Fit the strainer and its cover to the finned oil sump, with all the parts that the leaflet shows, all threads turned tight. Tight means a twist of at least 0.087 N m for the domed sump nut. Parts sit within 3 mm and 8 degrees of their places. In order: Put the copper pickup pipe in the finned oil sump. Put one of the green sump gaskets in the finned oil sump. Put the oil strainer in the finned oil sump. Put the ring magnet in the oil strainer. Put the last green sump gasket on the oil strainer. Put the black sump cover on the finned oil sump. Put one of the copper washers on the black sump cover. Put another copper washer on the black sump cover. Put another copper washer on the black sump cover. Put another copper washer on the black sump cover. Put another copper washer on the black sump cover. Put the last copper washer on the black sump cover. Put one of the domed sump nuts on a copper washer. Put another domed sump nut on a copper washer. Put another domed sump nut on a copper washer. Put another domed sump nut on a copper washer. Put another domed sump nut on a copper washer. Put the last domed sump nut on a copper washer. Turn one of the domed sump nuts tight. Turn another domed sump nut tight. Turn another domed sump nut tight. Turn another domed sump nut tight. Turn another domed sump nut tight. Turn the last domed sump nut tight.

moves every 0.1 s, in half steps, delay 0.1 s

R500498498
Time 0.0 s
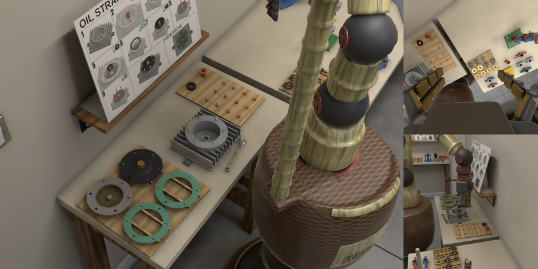C550 R573763591500600500588500547132e584639502

R495496487500498500500
R487492472500494500500
R475486449500490500500
R462482425500486500500
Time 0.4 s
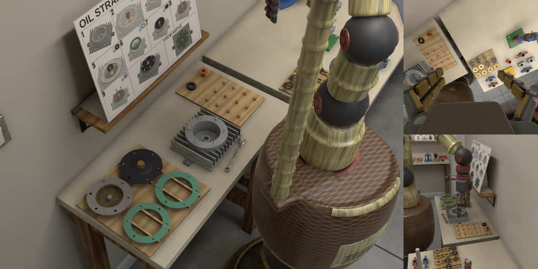C550 R571763588500600500587500549132e584639500

R454480410500482500500
R450480408500480502500
R452480408500482502500
R452480408498482502500
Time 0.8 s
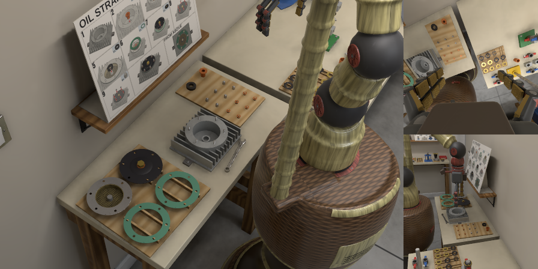C550 R562759571501600501581499559132e585636484

R452480408498480502500
R452480408498480502500
R457480415498482502500
R464482426498486502500
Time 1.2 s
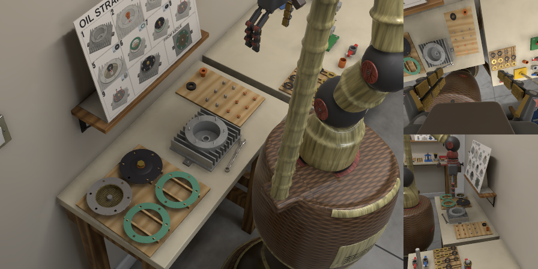C550 R550755549501600501570499571132e591636468

R472488445496488502500
R482492464496492502500
R490494481498496502500
R495494487498498502500
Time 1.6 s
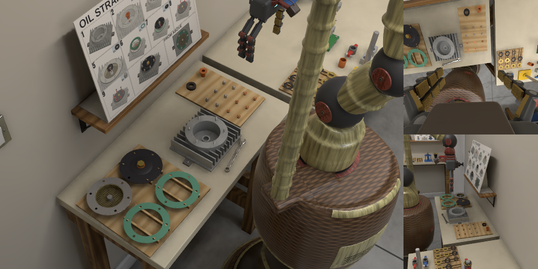C550 R544753539501600501564499577132e596636461

R497494490
R499496492
hold
R502498498500498500500
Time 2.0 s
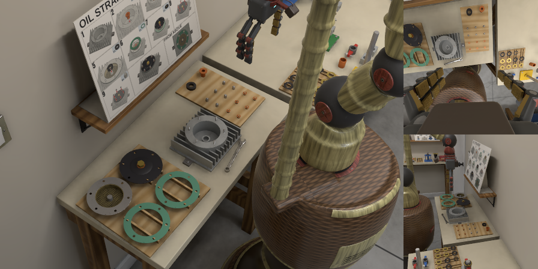C550 R543753537500600500564500577132e597636460

hold
hold
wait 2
R506494499
hold
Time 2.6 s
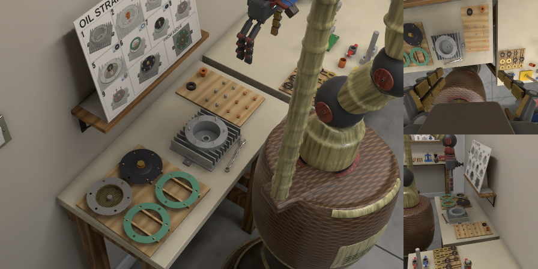C550 R543753537500600500563500578132e597636461

hold
R504498498
hold
hold
R493506511500500500460
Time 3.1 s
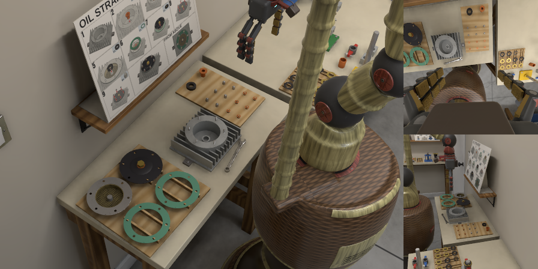C550 R543752537500600500563500578132e598636460

R483520524500500500460
R477540546500500500460
R475554562
R478564572
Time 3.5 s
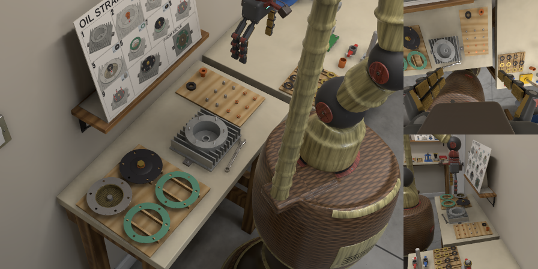C550 R540757542501600500563500578132e592636468

R482566574502500502500
R486566573502500502460
R486566573504498502460
R484566573506488505460
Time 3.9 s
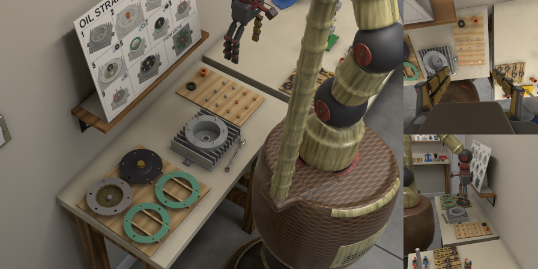C550 R535774560501600498563501577105e579638489

R478564574506478505460
R472564573507470507460
R464562572507466509460
R454558567505464509465
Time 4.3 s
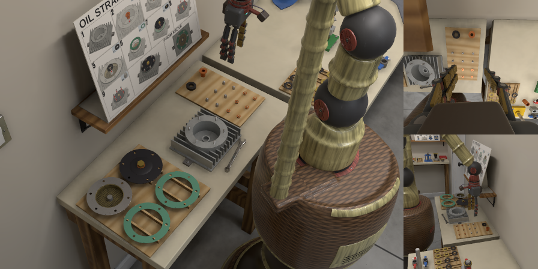C550 R530788574498600500552501586073e569645508

R443556560505462509500
R433558545505464509500
R430560532505466509500
R444560518505470507500
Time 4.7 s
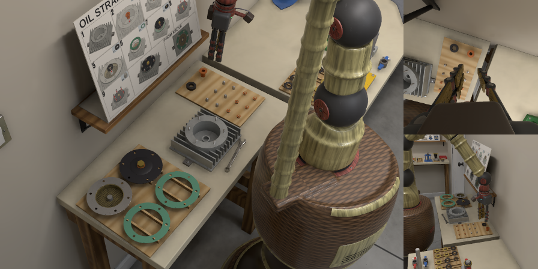C550 R516803588492600501524501597038e559656524

R463558506503476506500
R482544500501484506500
R494528499502492504500
R500516500
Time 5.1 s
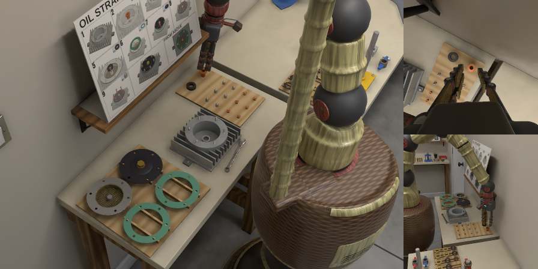C550 R508815590489599500509501600038e552665532

R500510498
R500504498
R502502500
hold
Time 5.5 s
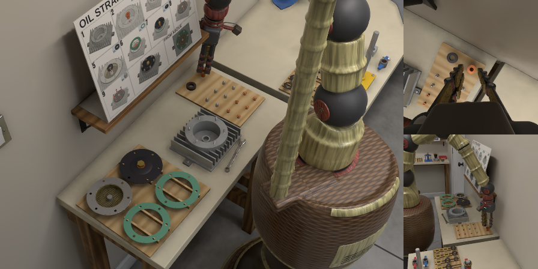C550 R508818590488599500508500600038e551667533

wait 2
R502496498
hold
R500496498
hold
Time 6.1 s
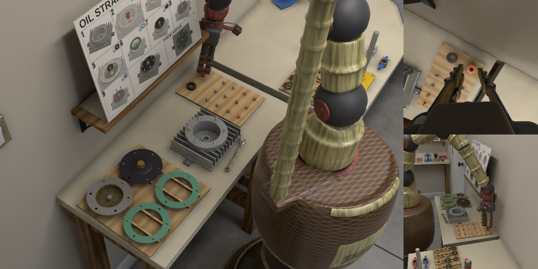C550 R508818590488599501508500600038e551667533

hold
hold
R502502500
R502508502
R502514502
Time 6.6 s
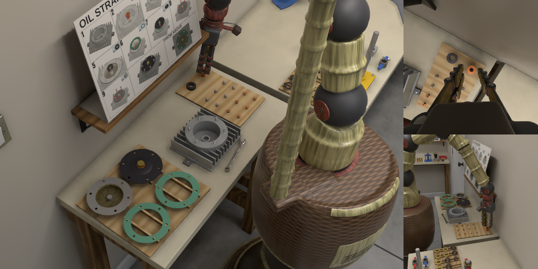C550 R508818590488599501508500600038e551667533

R502516502
R502514498
R504508498
hold
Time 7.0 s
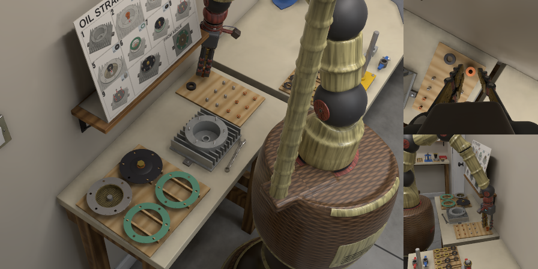C550 R508822590488599501508500600038e550670535

R502498498
R502498498500500500481
hold
hold
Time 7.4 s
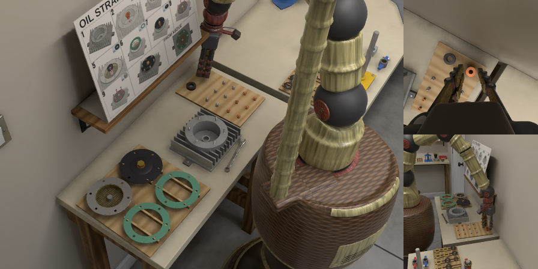C550 R508823590488599501508500600038e550670535

hold
hold
hold
hold
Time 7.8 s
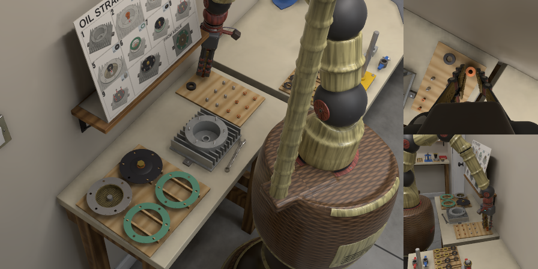C550 R508823590488599501508500600026e550670535

R502496498502500502492
hold
R502496498500500500500
R502496500
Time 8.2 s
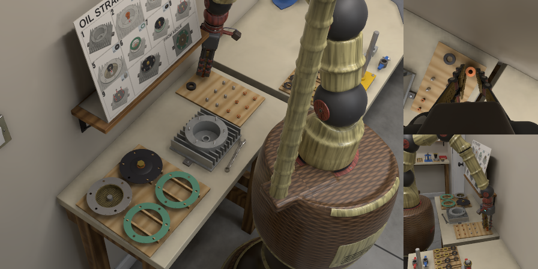C550 R508823590488599501508500600026e550670535

hold
hold
hold
hold
R504478498
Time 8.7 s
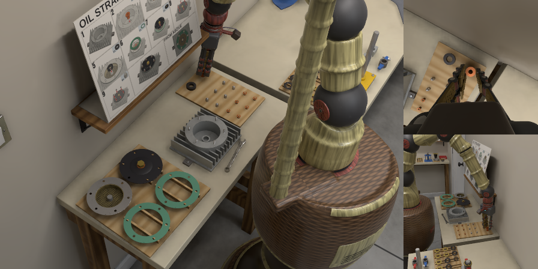C550 R508823590488599501508500600026e550670535

R504458498
R510430497
R521412494
R535404490
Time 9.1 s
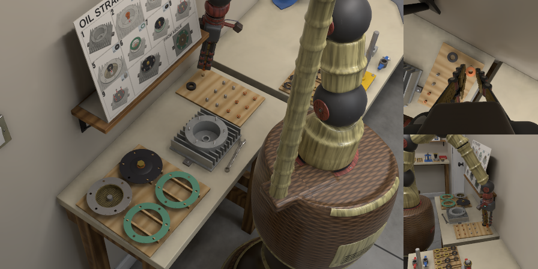C550 R509812590488599501508500600026e553665531

R548410481
R556422464
R558436446
R547458423
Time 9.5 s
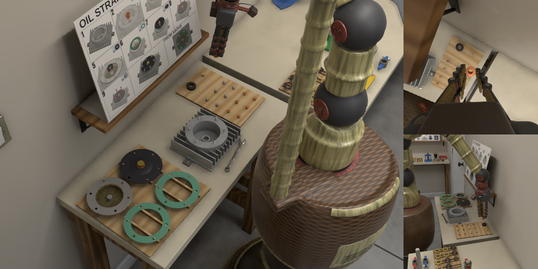C550 R519795584487599502508499600026e563652519

R532476407
R513492399
R499500397
R489508396
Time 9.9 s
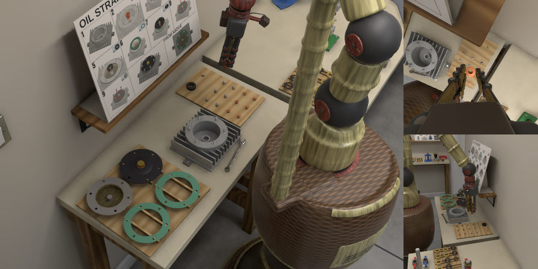C550 R524790564488599502508499600026e570645503

R481514397
R477520399
R473526402
R470532406
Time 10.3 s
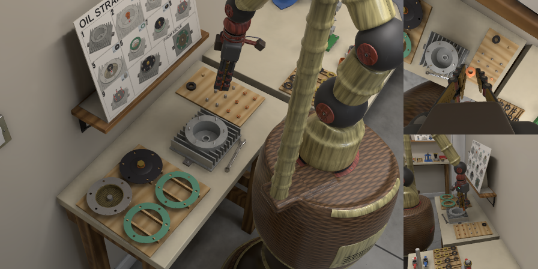C550 R520793545489599502508499600026e571643493

R470540410
R471550418
R474560427
R480562445
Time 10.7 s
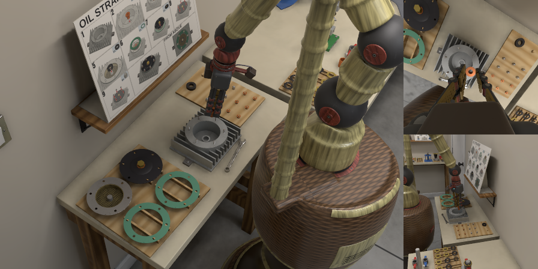C550 R512804524489599502508499600026e566645491

R488556466
R496542483
R501528490
R502516496
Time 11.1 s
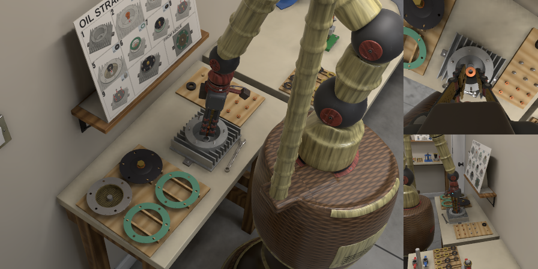C550 R510816518488599501508500600026e556651494

R500508498
R502504498
R502502500
R502500500
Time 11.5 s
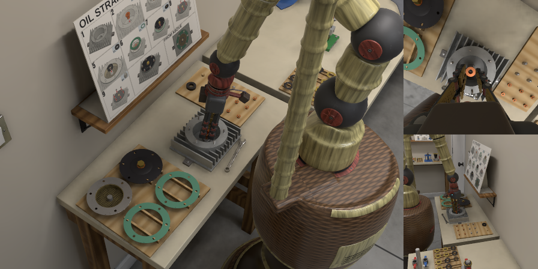C550 R510818517488599501508500600026e554653494

hold
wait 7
R502502500
R502506500
R502504500
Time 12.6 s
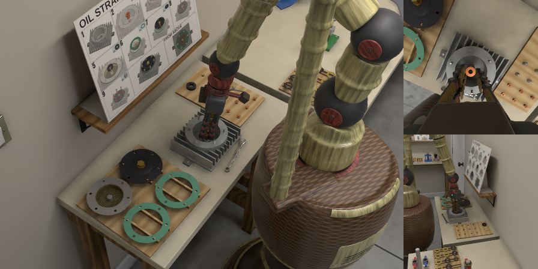C550 R510818517488599501508500600026e554654495

R502500500
R500498500
R500500498
R502500496
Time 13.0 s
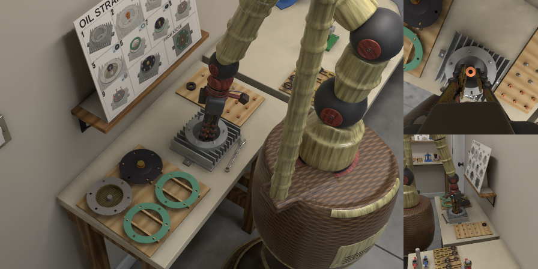C550 R509820518488599501508500600026e553654495

R506500497
hold
R508500499
R506500501
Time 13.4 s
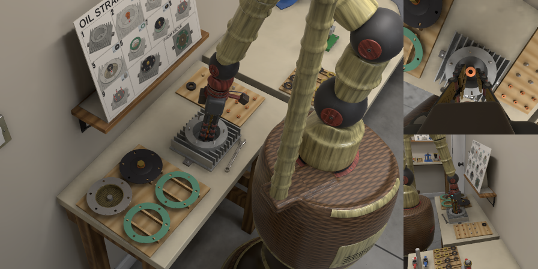C550 R509820517488599501508500600026e553654495

R502500502
hold
R500498498
hold
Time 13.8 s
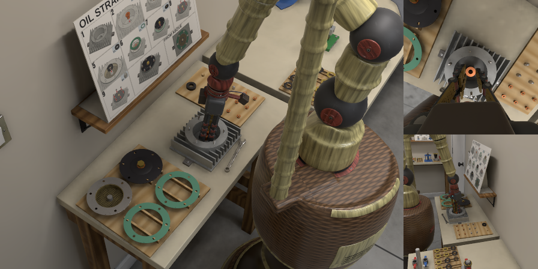C550 R509820518488599501508500600026e553655496

R504498498
R504500498
R504504498
R502504500
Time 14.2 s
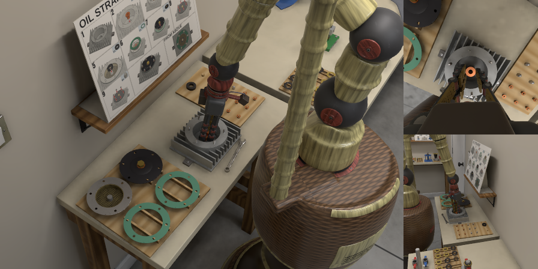C550 R509821517488599501508500600026e553655496

R502504500
R502502498
R502502498
hold
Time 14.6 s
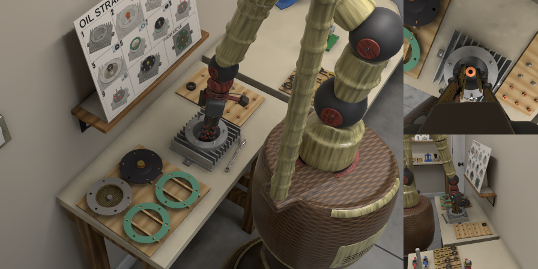C550 R509822517488599501508500600026e552656496

hold
hold
R502498498500500500510
R502498498500500500505
hold
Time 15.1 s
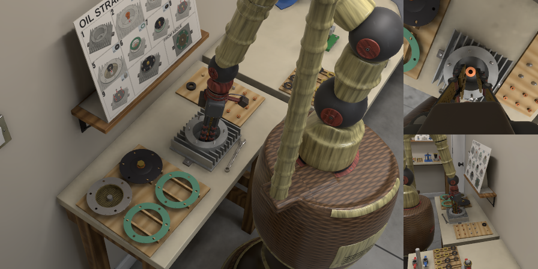C550 R509823517488599501508500600026e551656496

hold
hold
R502496500
R502488500
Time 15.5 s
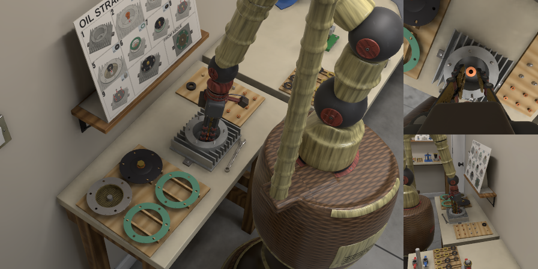C550 R509823517488599501508500600031e551656496

R504470500
R502446496500494500500
R501422488500484500500
R493420471500472496500
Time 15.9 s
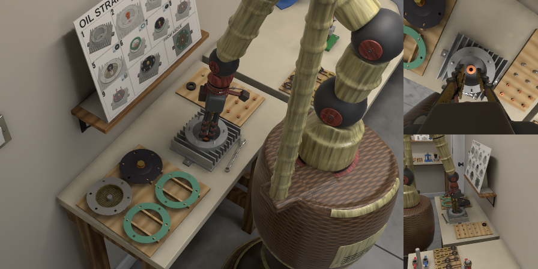C550 R509815517488599501505500600031e555652494

R482442444501460494500
R473474419501452494500
R466502404501446494500
R465516400501442492500
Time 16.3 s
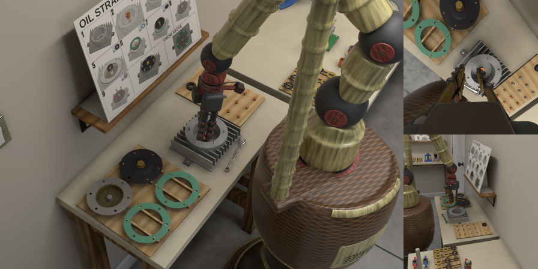C550 R506805506491600499479499598031e561646486

R467520398501440492500
R467520398501442494500
R467518396500444496500
R467518396500452498500
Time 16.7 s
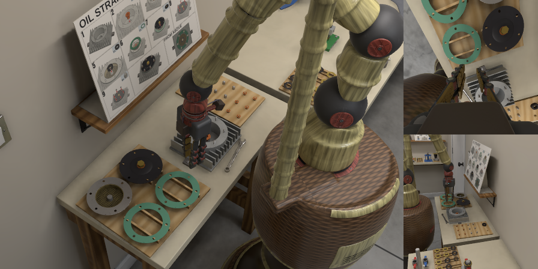C550 R496810482499600499436499577031e551649479

R467516396500464498500
R465512396498478500500
R463510395498490500500
R465510396
